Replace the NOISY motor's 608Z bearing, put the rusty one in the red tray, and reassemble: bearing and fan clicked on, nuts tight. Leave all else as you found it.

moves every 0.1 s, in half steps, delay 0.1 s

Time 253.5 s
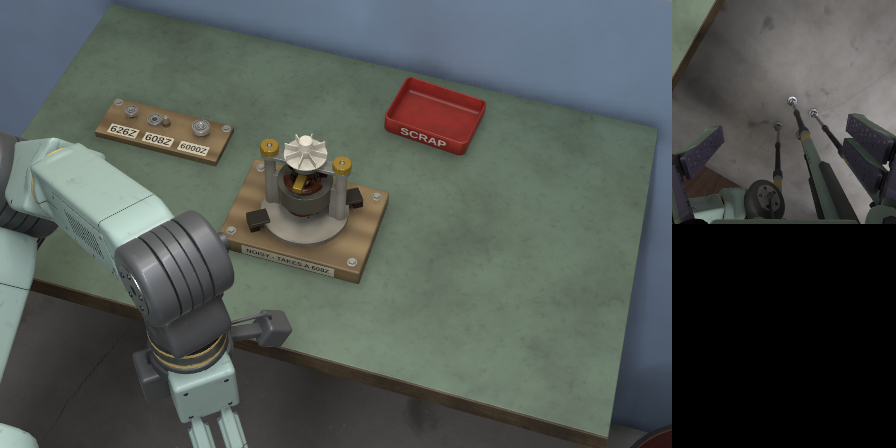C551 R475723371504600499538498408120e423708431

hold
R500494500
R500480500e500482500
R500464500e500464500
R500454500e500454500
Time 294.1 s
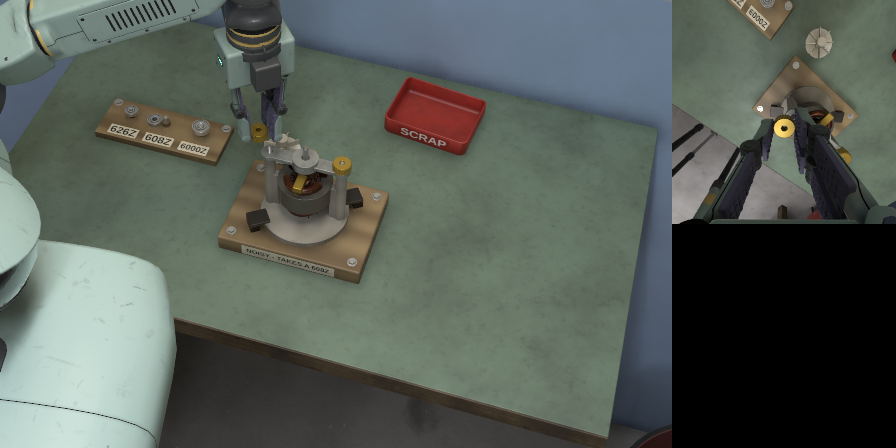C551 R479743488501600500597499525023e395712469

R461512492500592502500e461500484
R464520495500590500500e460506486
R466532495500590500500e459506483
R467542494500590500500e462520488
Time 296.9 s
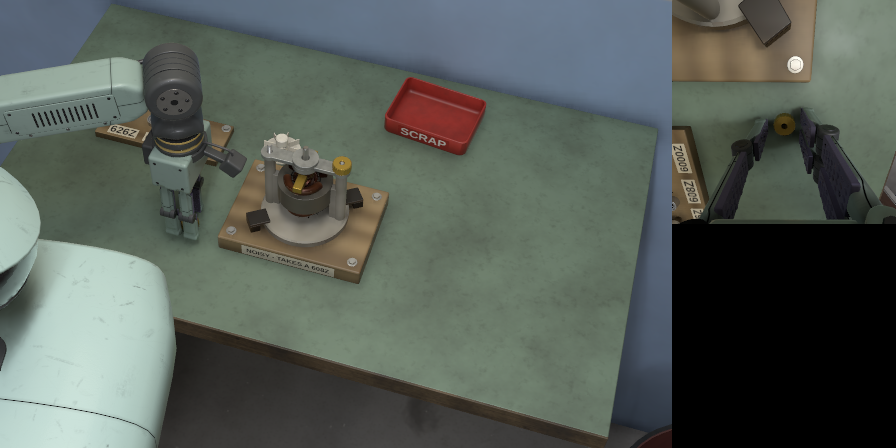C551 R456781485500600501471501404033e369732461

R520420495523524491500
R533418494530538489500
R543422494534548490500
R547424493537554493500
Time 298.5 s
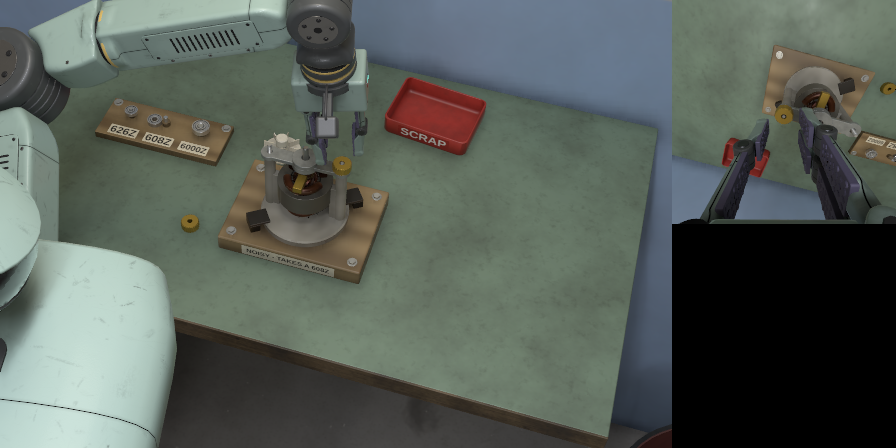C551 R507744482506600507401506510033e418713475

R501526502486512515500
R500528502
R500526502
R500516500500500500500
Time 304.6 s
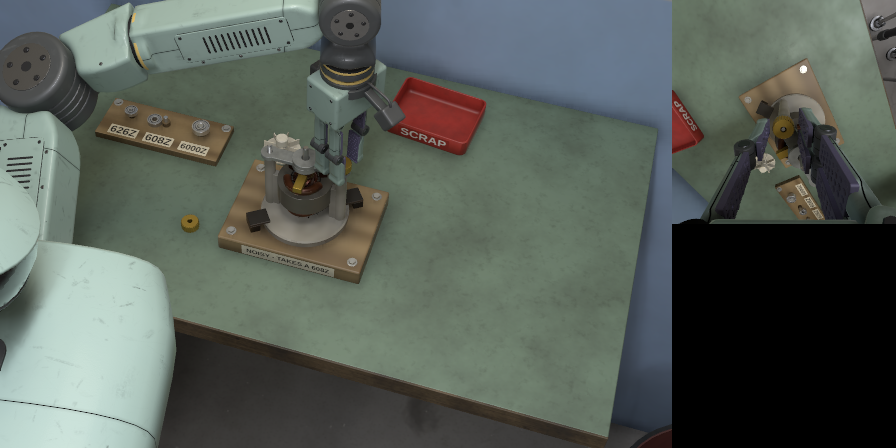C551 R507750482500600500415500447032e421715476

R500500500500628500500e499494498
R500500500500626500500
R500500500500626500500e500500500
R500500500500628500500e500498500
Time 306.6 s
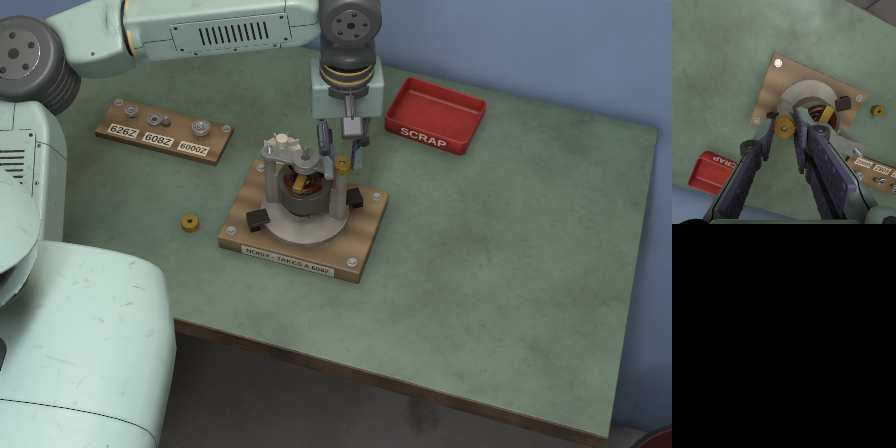C551 R507750482500600500402500480023e419706472

R500498498498374500500e501504502
R500498498498374500500e500498500
R500498498500376500500e500502502
R500498498500376500500e500498500
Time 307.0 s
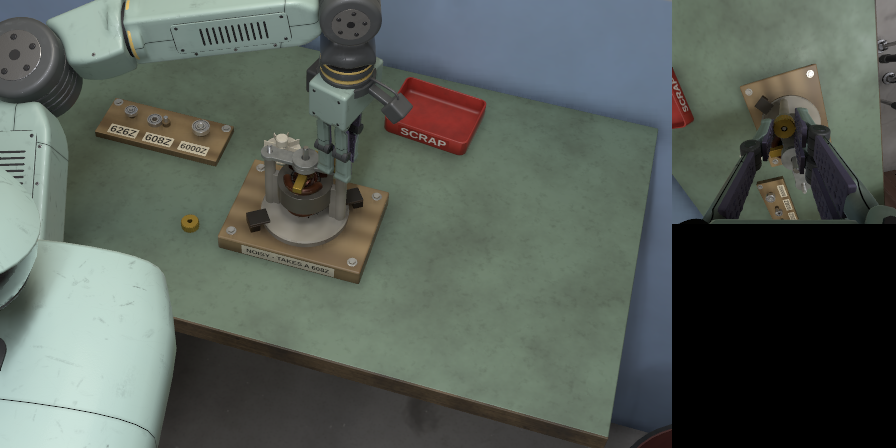C551 R507750482500600500454500411023e419707472

R500498498500374500500e500502500
R500498498500374500500e500498498
R500498498500374500500e500502500
R500498498500374500500e500498500
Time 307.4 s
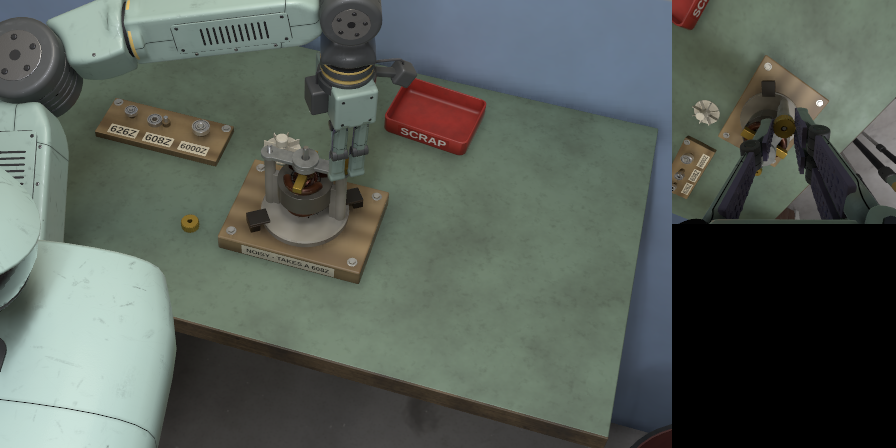C551 R507750482500600500540500409023e419707472

R500498498500374500500e500504502
R500498498500374500500e500496498
R500498498500376500500e500500500
R500498498500374500500e500496498
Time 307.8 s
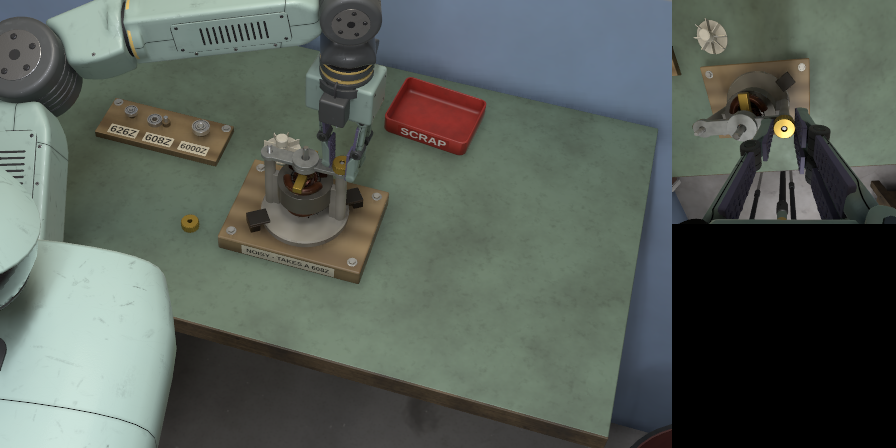C551 R507750482500600500597500474023e419706472

R502498499500376500500e502502500
R500498498500374500500e500498498
R500498498500372500500e502500500
R500498500500372500500e500498500
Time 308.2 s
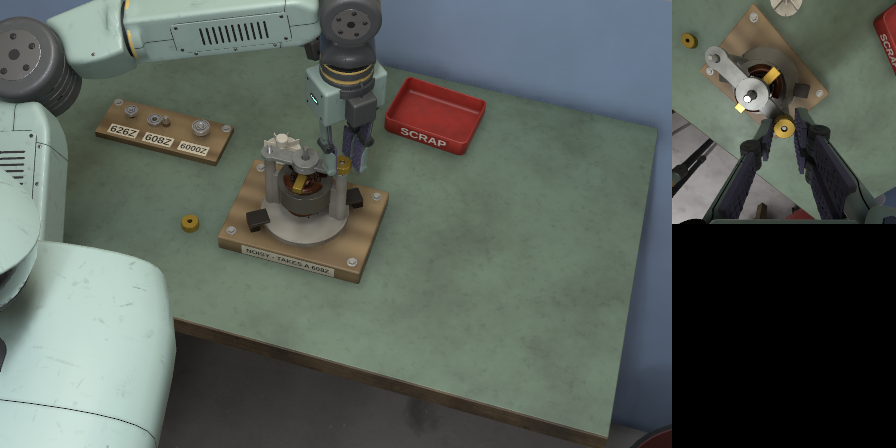C551 R507750482500600500573500568023e419706472

R500498500500384500500
R500498500500424500500
R500498500500470500500
R500498500500494500500
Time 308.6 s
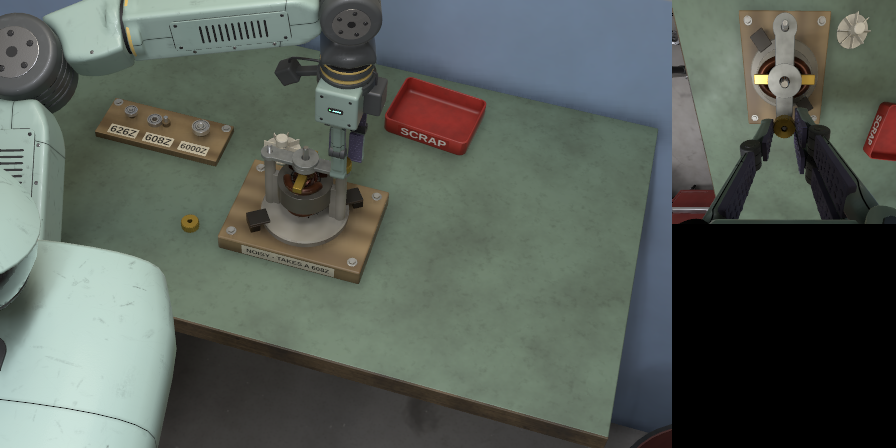C551 R507750482500600500527500596023e419704471

hold
R500498500500508500510
R500498500500550500509
R500500500500596500500
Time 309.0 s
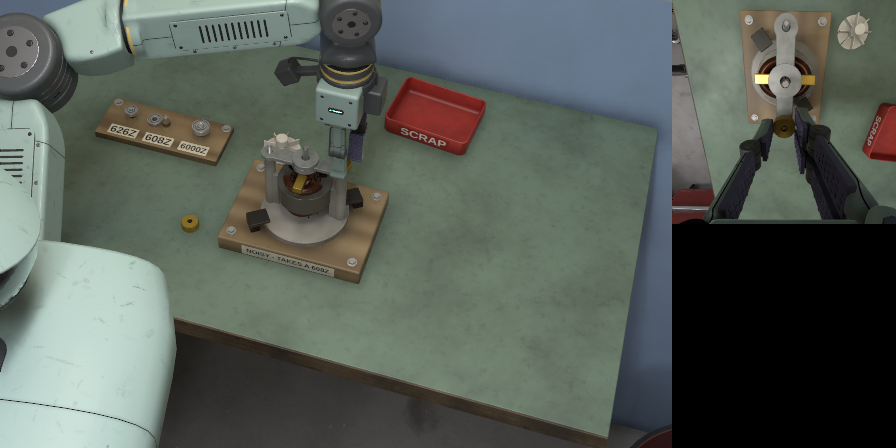C551 R507750482500600500538500592029e419705471

R500502500500620500500e507542520
R500502500500624500500
R500500500500628500500
R500500500500624500500
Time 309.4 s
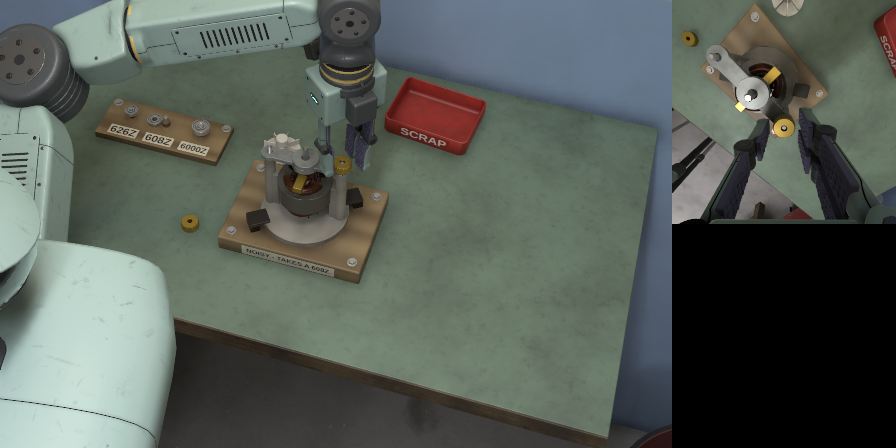C551 R507750482500600500591500541032e420711474

R500500500500626500500
R500500500500626500500e503508503
R500500500500624500500
R500500500500626500500e497490495
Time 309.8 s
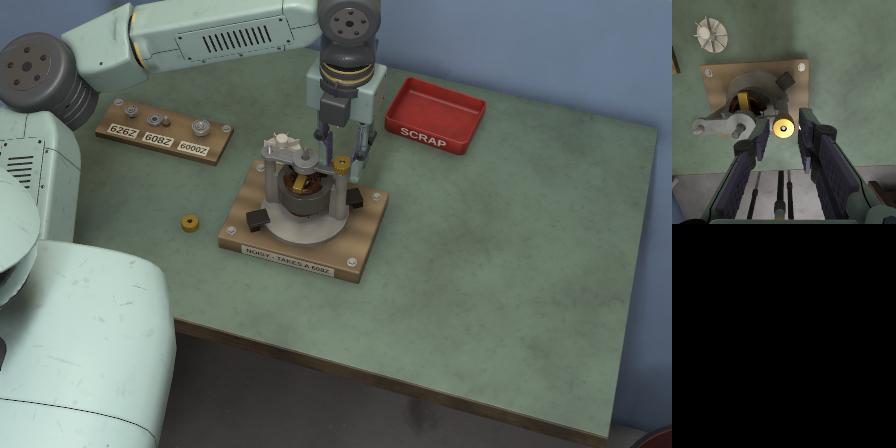C551 R507750482500600500583500444032e422716476

R500502500500624500500
R500500500500628500500e495492497
R500500500500624500500
R500500500500624500500e498504501
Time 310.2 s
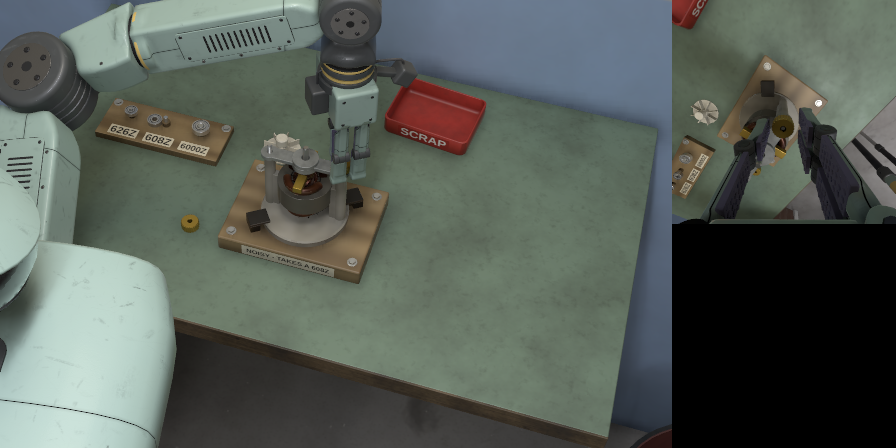C551 R507750482500600500521500402032e421715476

R502500500500626500500e498500500
R500500500500624500500
R500498500500628500500e497494497
R500500500500628500500
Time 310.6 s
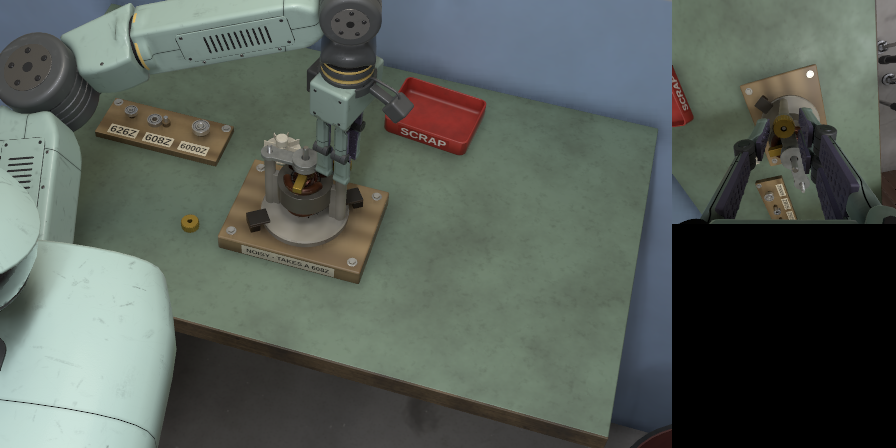C551 R508750482500600500429500430032e422716476

R500498500500626500500e497492497
R500502500498624500500e498498500
R500500500500626500500
R500500500500624500500e500500500
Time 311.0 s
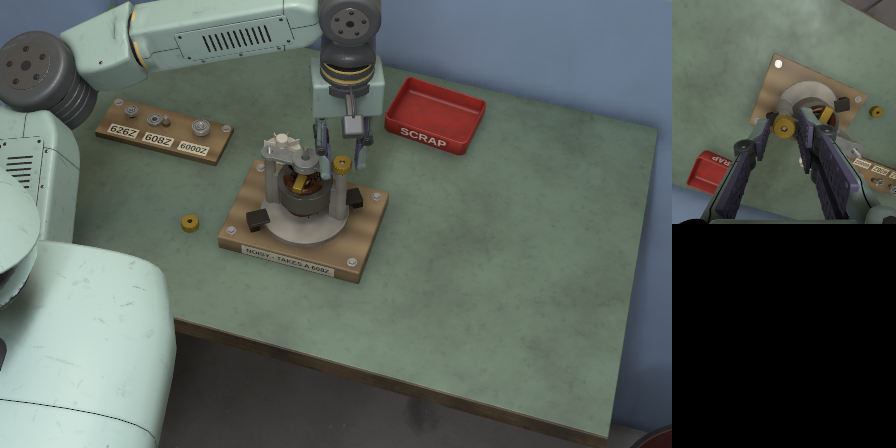C551 R507750482500600500401500513032e421716476

R500500500500624500500
R500498500500624500500e500494498
R500502500500624500500e500500500
R500500500500616500500
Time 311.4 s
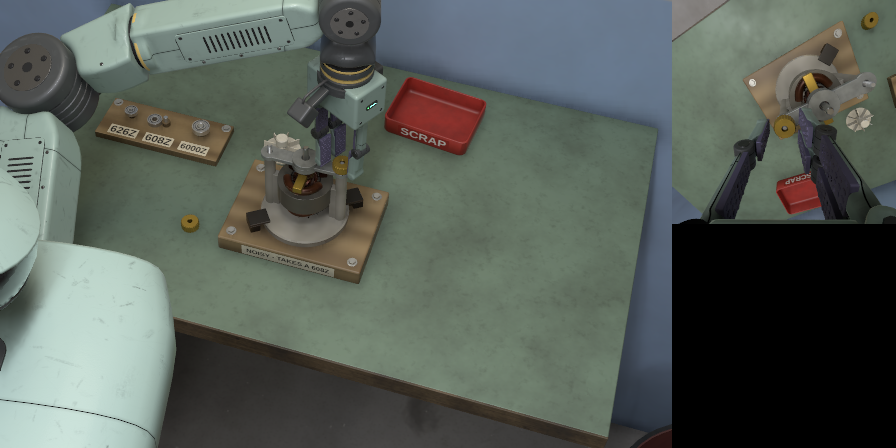C551 R508750482500600500447500585032e421716476

R500500500500576500500
R500500500500530500500
hold
hold
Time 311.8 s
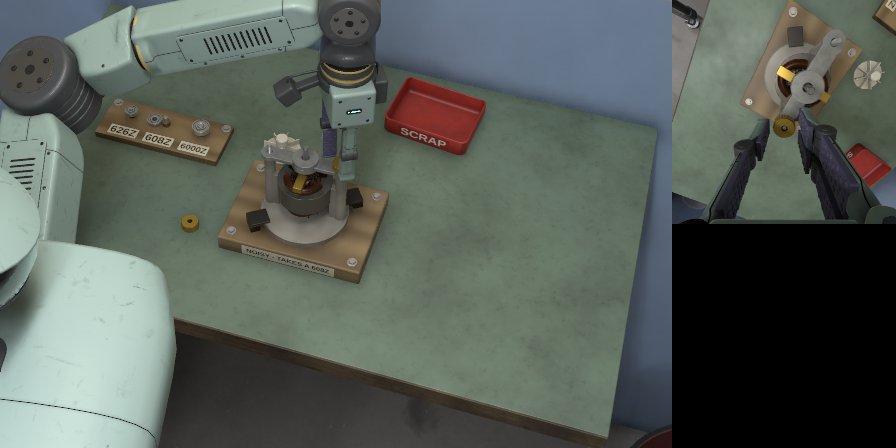C551 R507750482500600500479500598032e422718477

R500500500500450500486
R500500500500400500500
R500500500500376500500e489460485
R500500500500376500500
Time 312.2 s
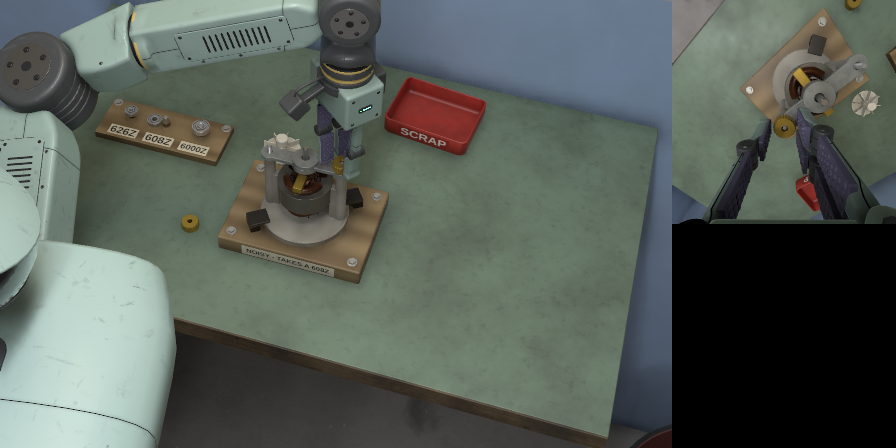C551 R507750482500600500431500572023e421713475

R500500500500374500500
R500500500500374500500
R500500500500374500494e498480491
R500500500500374500500e499490496
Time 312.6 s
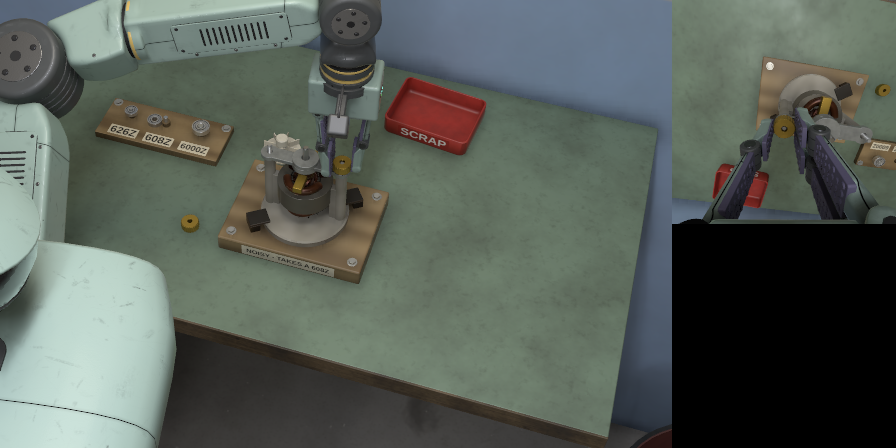C551 R507750482500600500400500491023e419707472

R500500500500374500500e502502500
R500500500500374500500e500496498
R500500500500374500500e500504502
R500500498500374500500e500498500
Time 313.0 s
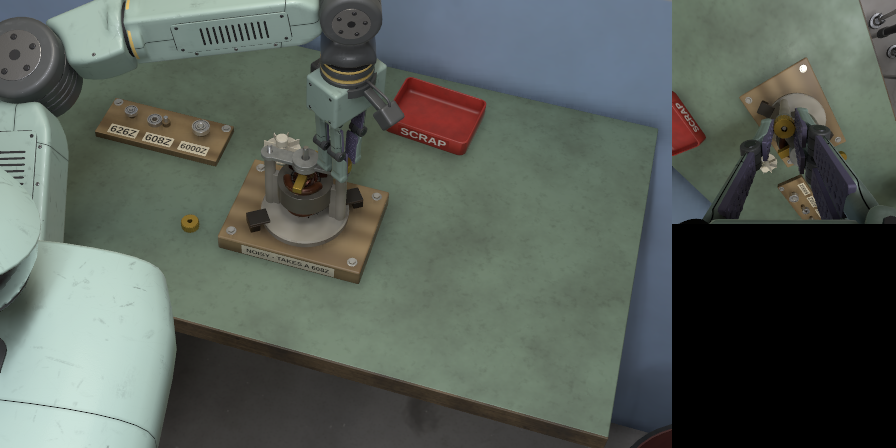C551 R508750482500600500444500417023e419706472

R500500498500374500500e501506502
R500500498500374500500e499496498
R500500498500374500500e500504502
R500500498500376500500e499496498
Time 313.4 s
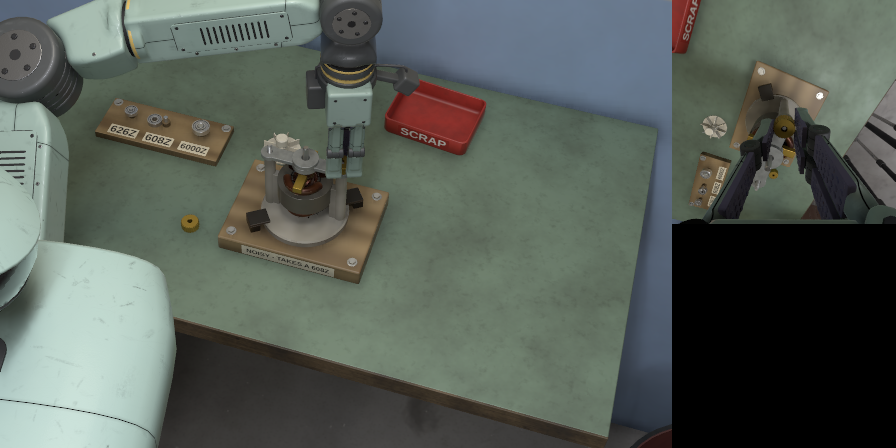C551 R507750482500600500520500402023e420706472

R500500498500374500500e500504502
R500500498500376500500e499496498
R500500498500374500500e500504502
R500500498500376500500e499496498
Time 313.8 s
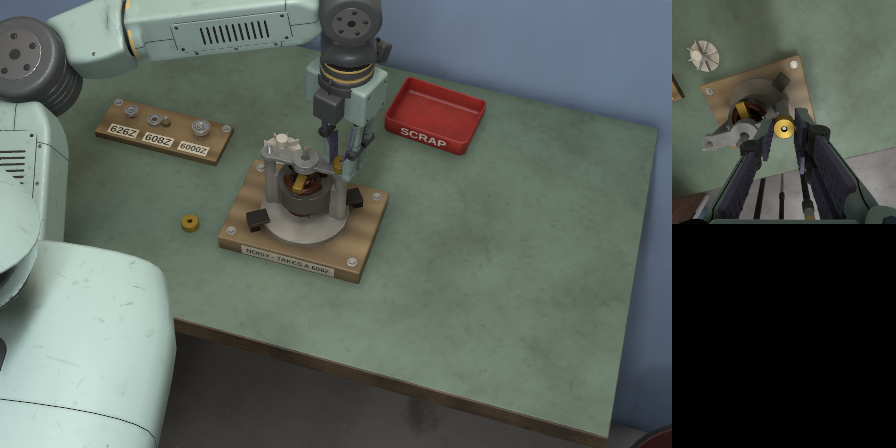C551 R507750482500600500589500454023e420706472

R500500498500376500500e500504502
R500500498500372500500e499496498
R500500498500374500500e501504502
R500500498500374500500
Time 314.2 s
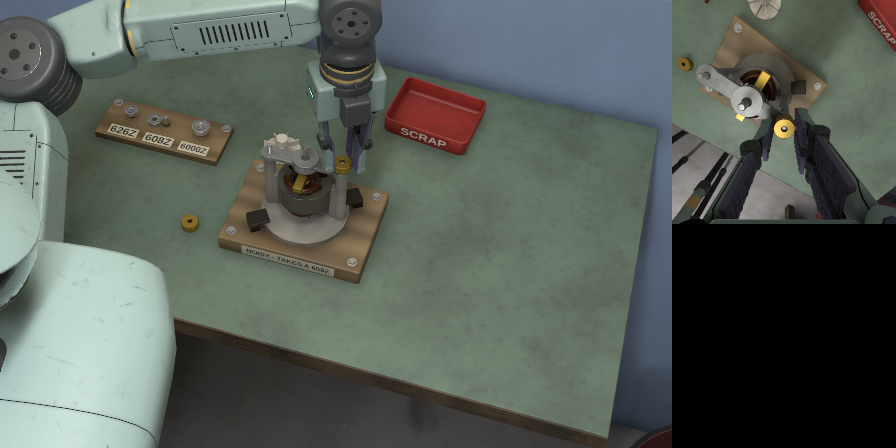C551 R507750482500600500592500540023e419706472

R502500499500374500500e497478489
R502500499500382500500e499492496
R502500499500424500500e501508504
hold
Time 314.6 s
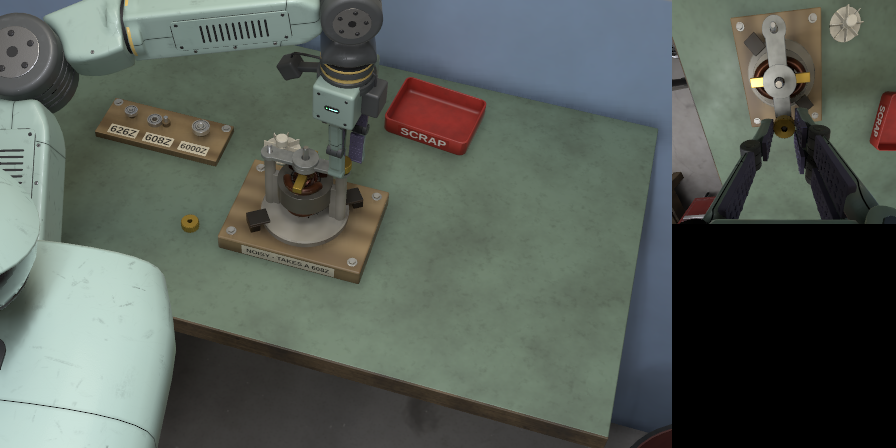C551 R507750482499600500528500596023e419704471

hold
R502500500500500500500
R500500500500508500510
R500500498500548498509
R502500499500594500500
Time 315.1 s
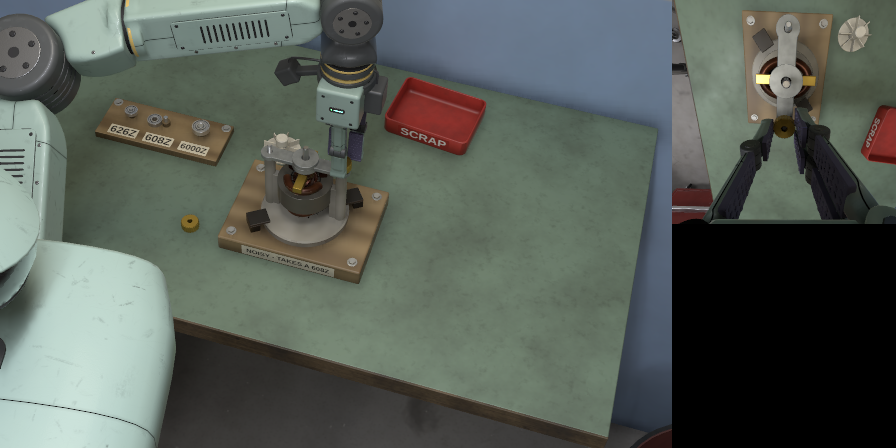C551 R507750482500600500531500595025e419706472

R500500500500618500500
R500500502500622500500e508544518
R500500500500622500500
R500500500500620500500
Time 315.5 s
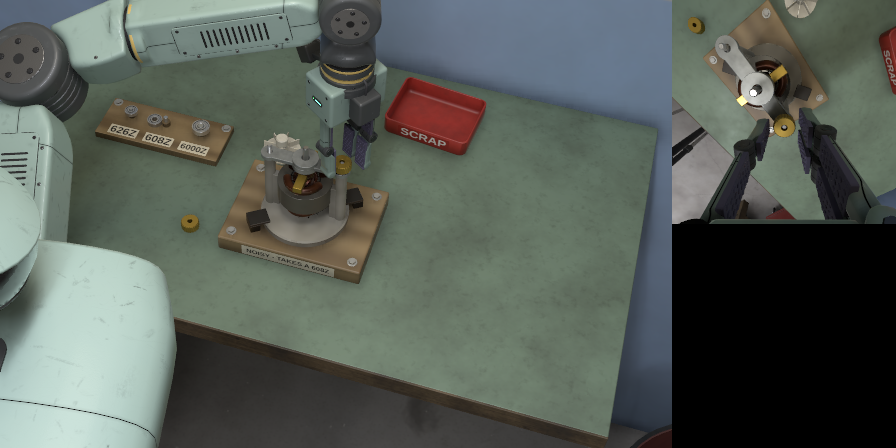C551 R507750482500600500590500543032e421714475

R500500500500624500500e505508503
R500500500500624500500
R500500500500624500500e500500500
R500502500500622500500e499494498
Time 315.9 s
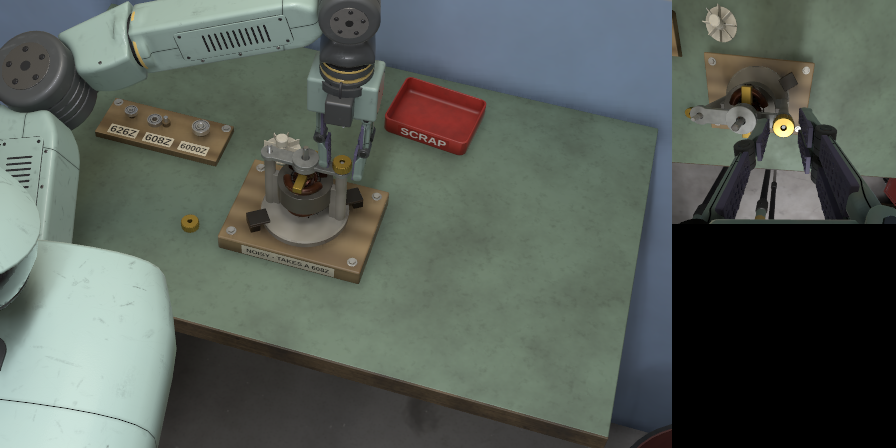C551 R507750482500600500595500469032e421715476

R500500500500624500500
R500500500500622500500e500500500
R500500502500622500500e500500500
R500500500500622500500e497492497
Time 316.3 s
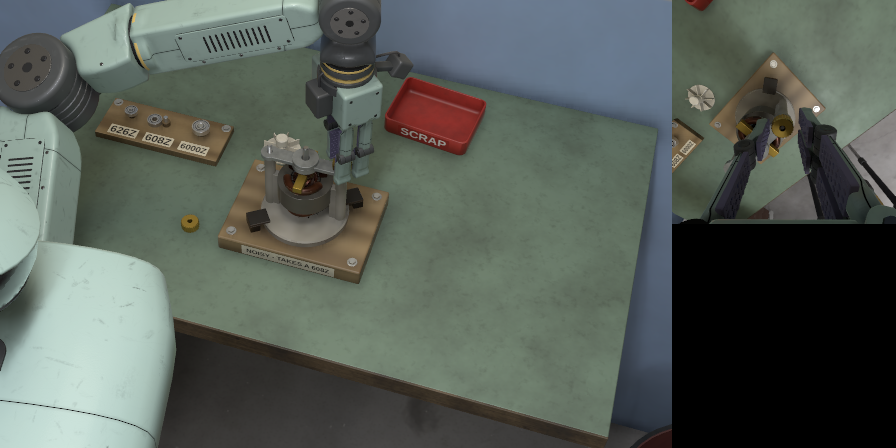C551 R508750482500600500528500404032e421715476

R500500500500624500500e498498500
R500500500500620500500
R500500500500622500500e498500500
R500500500500622500500
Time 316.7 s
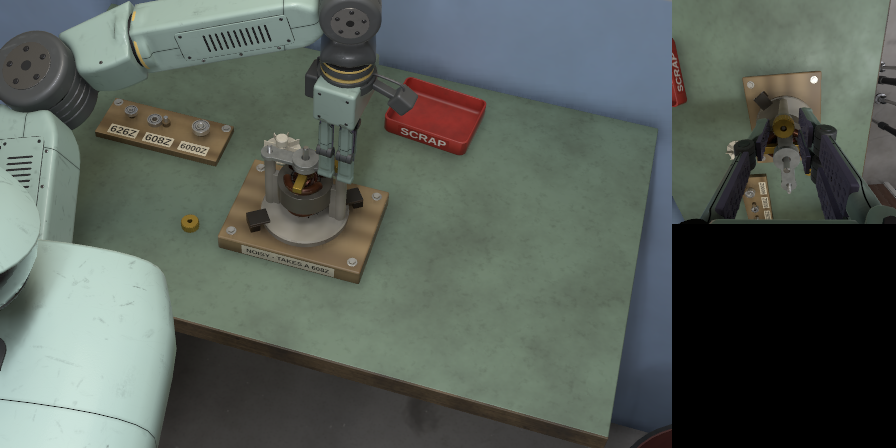C551 R507750482500600500454500411032e422716476

R500498500500624500500e497492497
R500500500500624500500e498498500
R500500500500624500500e500502500
R500500500500622500500e498500500
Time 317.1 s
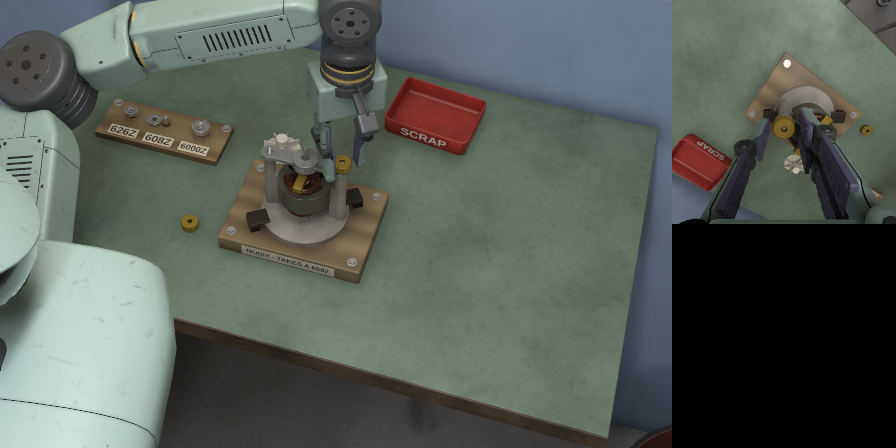C551 R507750482500600500401500490032e421715476

R500500500500622500500
R500500500500620500500e499492498
R500502500500620500500e500496498
R500500500500614500500
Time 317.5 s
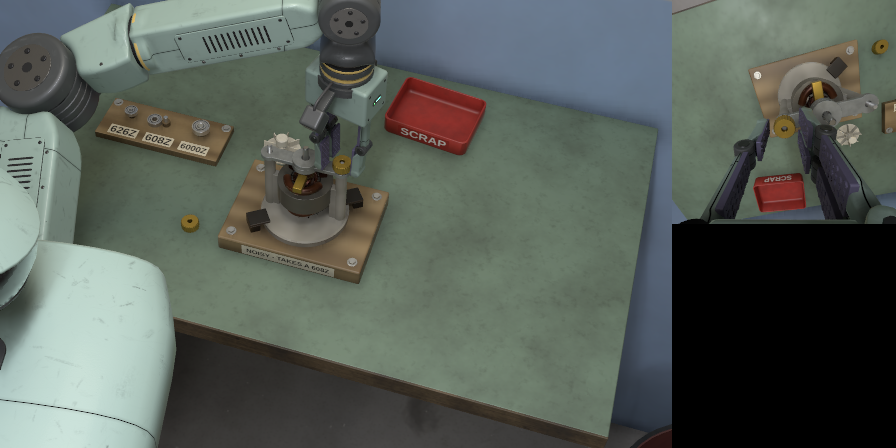C551 R508750482500600500421500561032e421716476

R500500500500574500500
hold
R500498500500504500500
hold
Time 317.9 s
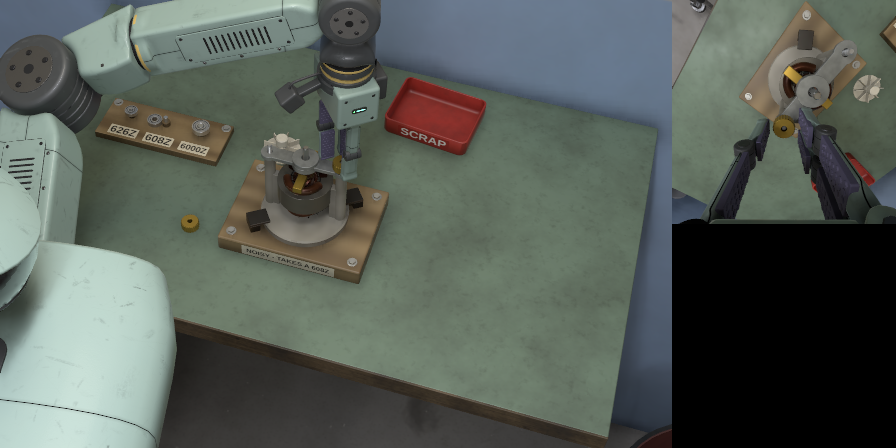C551 R507750482500600500464500593032e422717476

hold
R500500500500452500486
R500500500500404500500
R500500500500382500500
